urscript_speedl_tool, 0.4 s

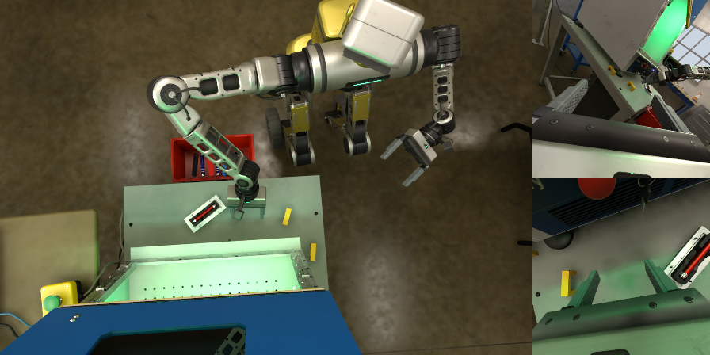R -41 1221 55, -1 88 -48, -100 0 2, 78. L 412 1170 189, -71 7 -70, -66 -42 63, 110. Base. Camera 1284, 1 99 14, 100 -1 0

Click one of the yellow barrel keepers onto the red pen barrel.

speedl(in_tool([0.003, -0.078, -0.002, 0.34, -0.02, -0.63]), a=5) # right
rq_move(74) # right
speedl(in_tool([0.000, 0.000, 0.000, 0.00, 0.00, 0.00]), a=5) # left
rq_move(0) # left
set_base([0.000, 0.000, 0.000])
